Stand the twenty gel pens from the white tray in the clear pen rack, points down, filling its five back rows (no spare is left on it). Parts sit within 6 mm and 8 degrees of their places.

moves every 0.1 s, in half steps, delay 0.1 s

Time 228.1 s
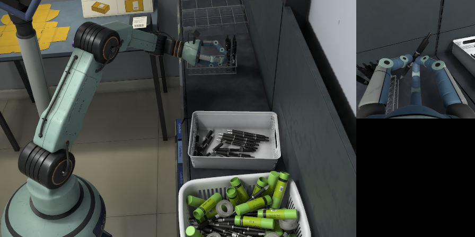C544 R522716548599512490485553416005t500483647i506504646m494504646e428657492

R496506558443434469500
R494506556447440472500
R493508547455446475500
R494508536466458478500
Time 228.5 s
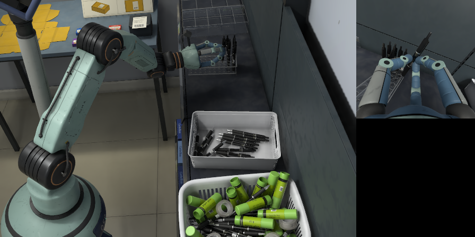C544 R520717562595496532532514406005t500483647i506504646m494504646e432657489

R497504524478470483500
R500502514487482490500
hold
hold
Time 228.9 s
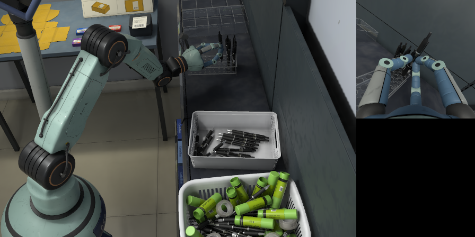C544 R519718566588494547547500412005t500483647i506504646m494504646e434657487

hold
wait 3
R502498498
hold
hold
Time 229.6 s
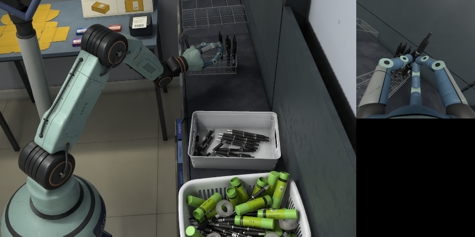C544 R520717565588494546547500411005t500483647i506504646m494504646e434657487

hold
R506502505
R515506510500498500500
R524512517502496498500
R530516519
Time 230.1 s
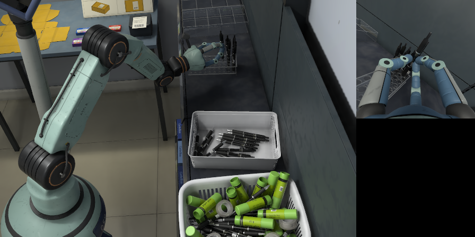C544 R522718567588493547547500412005t500483647i506504646m494504646e436659488

R525522515500498498500
R515524510500498498500
R508528505
R504530502500498502500
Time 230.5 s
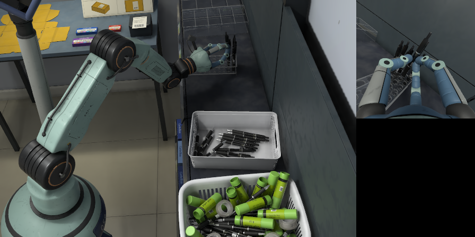C544 R527723570587492548549500413005t500483647i506504646m494504646e440665491

R504524502498498504500
R504520502495500508500
R504516502495500508500
R502516502495500508500
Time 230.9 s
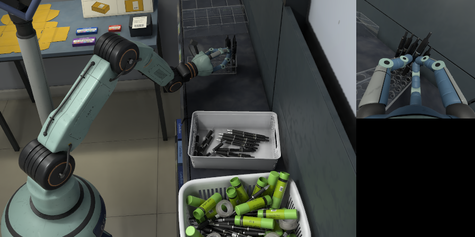C544 R527728571587496549549500413005t500483647i506504646m494504646e440666492

R502514500497500506500
R500510500
hold
hold
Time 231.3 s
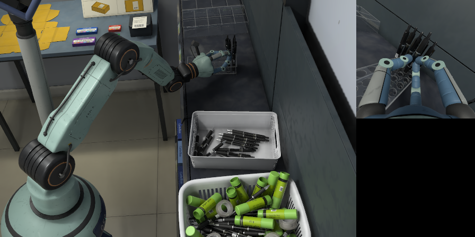C544 R528731571587499549549500413005t500483647i506504646m494504646e441667492

hold
R500498500t500508497i493495495m507495495
Rt500503498i500499498m500499498
R500498500t500498499i509504500m491504500
R500496500t500497500i511506501m489505501
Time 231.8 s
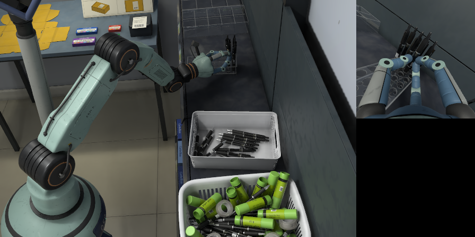C544 R528731571587499549549501413006t500483647i507505646m493505646e441667492

Rt500496500i510505501m490505501
R500498500
Rt500499500
R500498500
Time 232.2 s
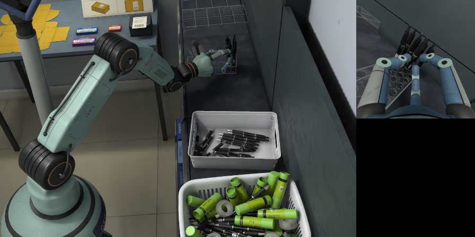C544 R528730571587499549549501413023t500480646i517510647m483510647e440666491

hold
hold
R496500498
R491498495
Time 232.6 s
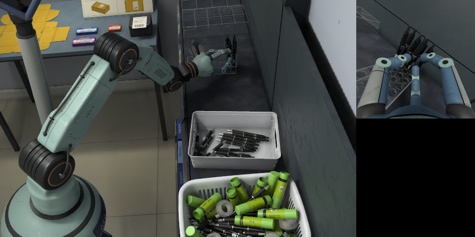C544 R528730571587499549549501413024t500480646i517510647m483510647e440666491

R481496488500502502500
R472494477502506504500
R468490460507514509500
R470486442514526516500
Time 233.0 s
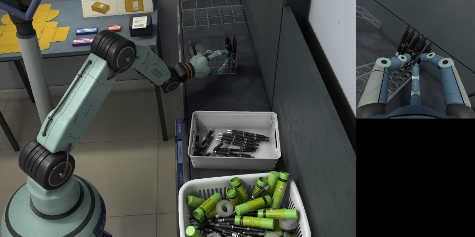C544 R523729567589501546546503411024t500480646i517510647m483510647e437661490

R476482423522542523500
R482482405529556529500
R485484400535562532500
R487486396540568535500
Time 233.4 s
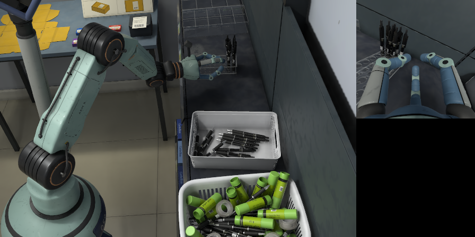C544 R518726548598512517514525404024t500480646i517510647m482510647e429652486

R489488398544570535500
R489488402547570533500
R490488406547570531500
R492488407549570532500
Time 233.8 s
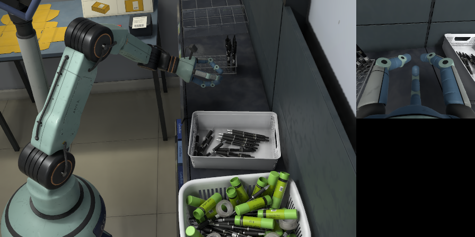C544 R515724525590537478460552425024t500480646i517510647m482510647e426646480

R494490411551570532500
R494490413553570530500
R494488413553570530500
R496488413553570530500
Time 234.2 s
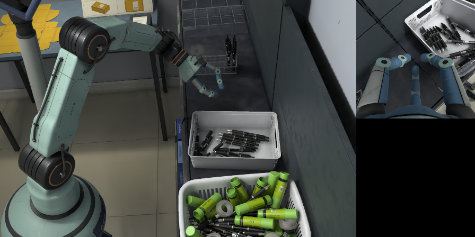C544 R512723505561567459422558478024t500480646i517510647m482510647e427640469

R496490413553572528500
R496490413553572528500
R493490415553570526500
R493490417552570524500
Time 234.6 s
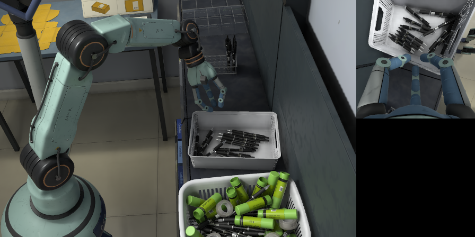C544 R509722487524592469417536543024t500480646i517510647m482510647e428636455

R494490427544562521500
R496490441538552518500
R496494459527538511500
R499496474517524508500
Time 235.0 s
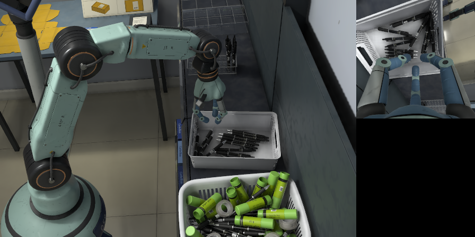C544 R507720473503600495442506581024t500480646i517510647m482510647e428634446

R499498488508512505500
hold
hold
hold
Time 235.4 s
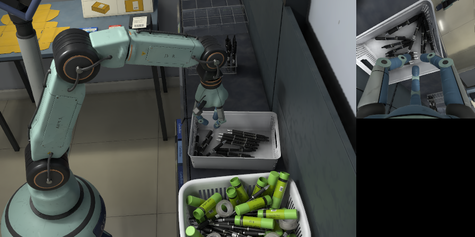C544 R507719471500600500448500586024t500480646i517510647m482510647e428634444

hold
hold
R498502500
hold
hold
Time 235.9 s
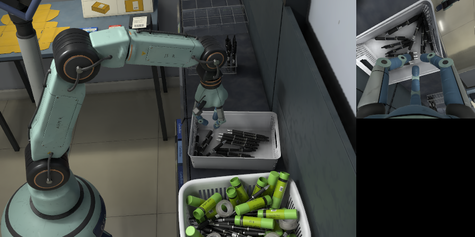C544 R507720471500600500448500585024t500480646i517510647m482510647e428634444

hold
R500516498502496496500t500501500i499500500m501500500
R501536494507492495500
R501560490509488491500
R501582488510486487500
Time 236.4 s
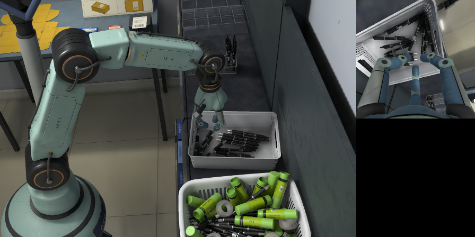C544 R507725470503600503445499583023t500481646i517510647m483510647e428634444

R501584488508488487500
R499572492505492491500
R498554496503496494500
R500536500
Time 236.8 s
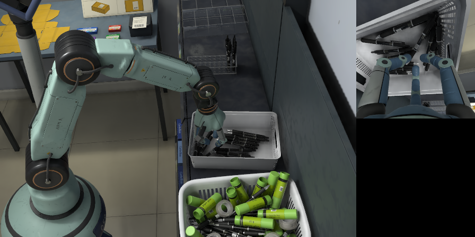C544 R507742469510599508438500579022t500481646i517510647m483510647e430635443

R500520500
R498512500
hold
hold
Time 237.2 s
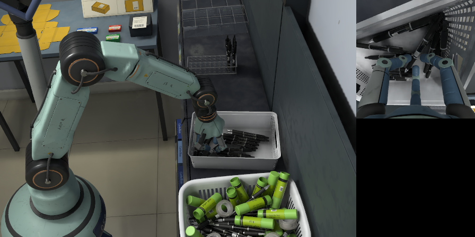C544 R507746468511599508438500579022t500481646i517510647m483510647e431636443

hold
Rt500504501i496497500m504497500
hold
Rt500504500i496497500m504497500
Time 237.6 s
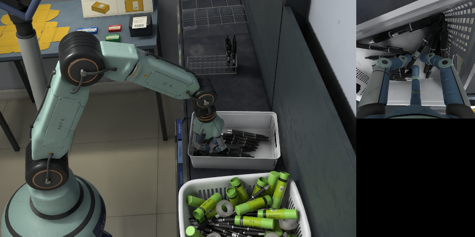C544 R507746468511599508438500579019t500483647i515509647m485509647e431636443

Rt500505500i495497500m505497500
Rt500500499i495497500m505497500
Ri495497500m505497500
Rt500500499i494496499m506496499
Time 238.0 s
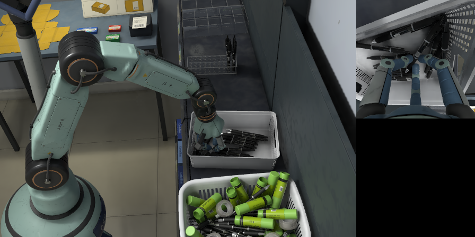C544 R507745468511599508438501579012t500484647i511507648m489507648e431636443

Rt500501500i494496499m506496499
R502504500t500499500i494496499m506496499
Rt500503499i495496497m505496497
Rt500505497i493494494m507495494
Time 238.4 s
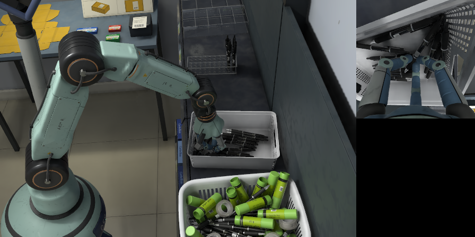C544 R507746468511599508438500579007t500483646i507506648m493505648e431636443

R500498500t500506498
R500488500500498502500t500507498i493495495m507495495
R502464500498498504500
R502442502495500508500
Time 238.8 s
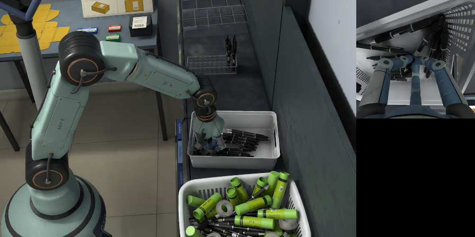C544 R507744468510599508438500578003t500485646i506504646m494504646e430635443

R502426502491500511500i493497497m507497497
R502420500489500513500t500503499i492497496m508497496
R502436500491500511500t500501502i497500501m502500501
R500458500495502508500t500502502
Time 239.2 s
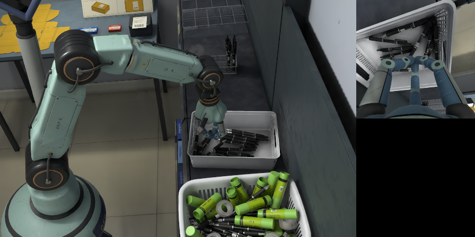C544 R507728468503600502438500578000t500489645i506502646m494502646e429634444

R500480500t500503501
Rt500505500
Rt500506499
Rt500503498i494497497m506498497
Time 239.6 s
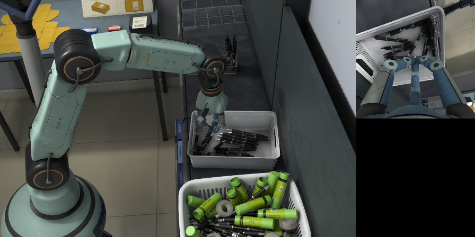C544 R507724468500600500438500579000t500491647i506503648m493503648e429634444

Rt500504497i493496496m508496496
R500500500500504500500i494496496m507496496
R500500500500516500500t500498499i500501498m500501498
R502498498500532500500t500491500i509506499m491506499
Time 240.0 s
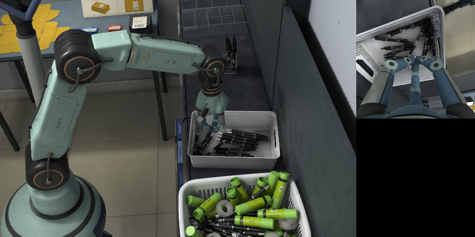C544 R507724468500600500442500582000t500491647i506503647m494503647e429634444

R504498496500554500500t500488500i513508499m488508499
R505498494500576500500t500489500m489507500
R507496495500592500500t500494500
R507496495500602500500
